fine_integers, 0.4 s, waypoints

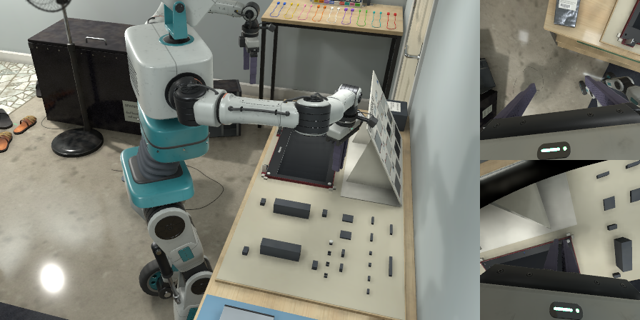R 526 -239 86, 0 0 -100, -87 -50 0, 10. L 452 382 149, 0 0 -100, -17 -98 0, 128. Base. Camera -221 -1318 1003, 29 76 -58, 94 -34 1
52562,-23887,8600,27162,-15748,43,964,45202,38175,14885,31293,-2730,67,12800,0,0,0

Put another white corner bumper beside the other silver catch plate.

52549,-23930,8596,27193,-15732,58,800,45198,38183,14879,31288,-2727,66,12800,1,-1,180
